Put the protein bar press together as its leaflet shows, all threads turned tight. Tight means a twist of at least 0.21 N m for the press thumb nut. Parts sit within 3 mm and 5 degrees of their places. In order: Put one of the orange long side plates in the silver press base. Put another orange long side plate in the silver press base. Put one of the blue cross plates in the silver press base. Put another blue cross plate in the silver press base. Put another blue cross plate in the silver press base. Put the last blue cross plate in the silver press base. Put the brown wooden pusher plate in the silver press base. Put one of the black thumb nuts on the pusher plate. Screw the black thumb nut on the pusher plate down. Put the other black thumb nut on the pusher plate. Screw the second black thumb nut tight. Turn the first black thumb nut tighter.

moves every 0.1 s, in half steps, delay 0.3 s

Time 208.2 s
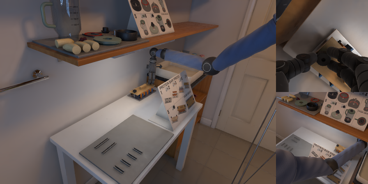C527 R538657620499600500490500400018t500480676i515518677m485521678e623583523

R504498495500610500500
R503498494502610499500
R502498495501612497500
R503498496499612498500
R503498496500610500500
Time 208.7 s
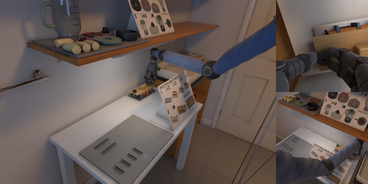C527 R539657619498600500412498453018t500480676i515518677m485522678e622586518

R503498496500610500500
R501498497499610498500e464474506
R501498497499612498500
R501498497499612498500
R501498497499612498500
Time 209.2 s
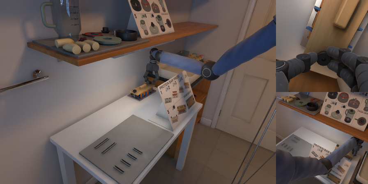C527 R538657618498600500408498540018t500480676i515519677m485522678e620586516

R502498499499610498500
R502498499499610498500e439442514
R502498499499604498500
R503498496499566498500
R504496495501526497500
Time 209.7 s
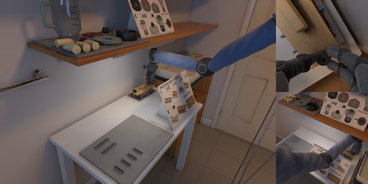C527 R537657618498600500494499600018t500479676i515518677m485521678e608577517

hold
hold
R505496497t500509497i500495498m500492497
R505494497499492498500t500503499i500498499m500497499
R505492497499450498500t500499500i500501500m500501500
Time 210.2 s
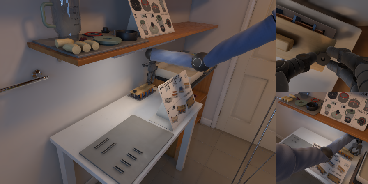C527 R537657619499600501533499594018t500479676i515518677m485520678e603573518

R508492498500406500500t500498500i500502500m500502500
R509492500503382501500t500497500i500503500m500503500
R507492501503378501500t500496500i500504500m500504500
R504492500500376500500t500492500i500509500m500507500
R504492500500376500500t500494500i500509500
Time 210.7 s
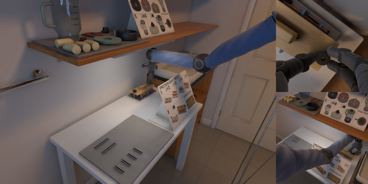C527 R537657619500600500490500600023t500476676i515521678m485522678e611579518

R502492499501376502500
R502494499501376502500i500502500
R502494499501376502500
R502496499500376500500
R500494500500376500500
